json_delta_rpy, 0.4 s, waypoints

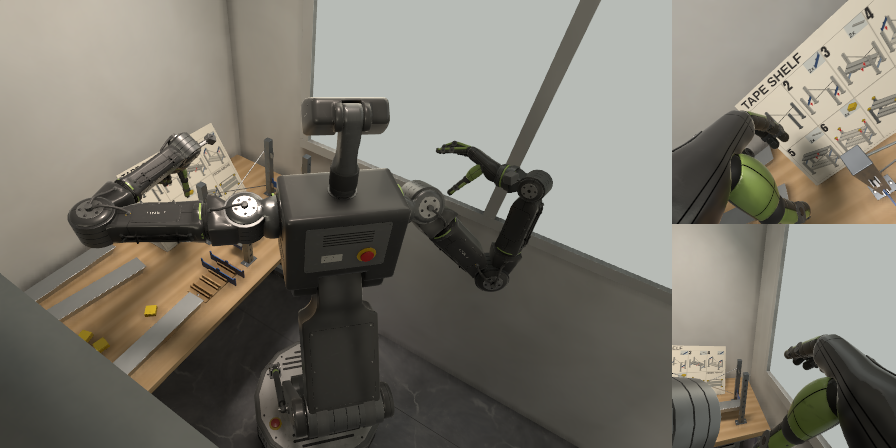R 118 -318 1246, 40 65 -64, 81 7 58, 96, tips 15 -12 123, 21 106 124, 4 106 125, -13 107 122, -28 104 102. L 381 417 1053, -1 1 -100, -74 -67 0, 74, tips 15 -3 124, 24 -92 126, 6 -91 125, -10 -40 66, -21 -39 59. Base. Camera -661 221 1863, 69 -22 -69, -23 -97 8

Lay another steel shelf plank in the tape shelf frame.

{"right": {"position": {"x": -0.3, "y": 0.1, "z": 0.0}, "rotation": {"roll": 0.1, "pitch": 0.0, "yaw": 0.0}, "thumb": {"thumb_x": 0.0, "thumb_y": 0.1, "thumb_z": 0.0}, "index": {"index_x": 0.1, "index_y": -0.1, "index_z": 0.0}}, "left": {"position": {"x": -61.1, "y": 120.1, "z": -71.5}, "rotation": {"roll": -0.1, "pitch": 0.0, "yaw": -3.0}, "thumb": {"thumb_x": -0.7, "thumb_y": 0.2, "thumb_z": 0.8}, "index": {"index_x": 0.0, "index_y": -0.2, "index_z": 0.0}, "middle": {"middle_x": 0.0, "middle_y": 0.4, "middle_z": 0.0}, "ring": {"ring_x": 0.0, "ring_y": 0.0, "ring_z": 0.1}, "little": {"little_x": 0.2, "little_y": 0.0, "little_z": -0.6}}}
